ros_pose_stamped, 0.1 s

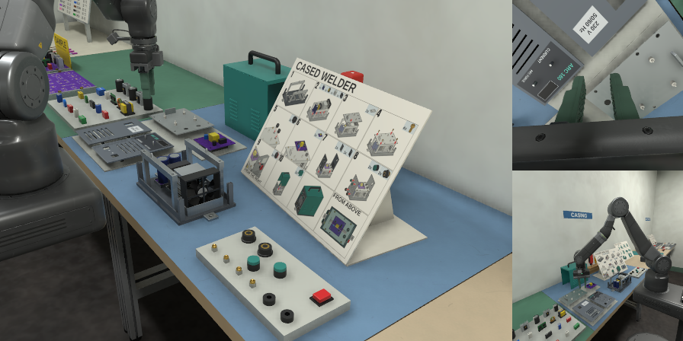R 456 320 928, -1 -1 -100, 66 75 -1, 26. Base. Camera -54 -946 1339, 51 74 -44, 82 -57 0
pose: {position: {x: 0.4564, y: 0.3200, z: 0.9278}, orientation: {x: -0.352, y: -0.936, z: 0.004, w: 0.003}}
gripper: {position: 0.0263}
base: {forward: 0.0000, left: 0.0000, turn_left: 0.000}

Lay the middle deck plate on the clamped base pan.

pose: {position: {x: 0.4770, y: 0.3379, z: 0.9203}, orientation: {x: -0.280, y: -0.960, z: 0.000, w: 0.002}}
base: {forward: 0.0000, left: -0.0001, turn_left: 0.000}
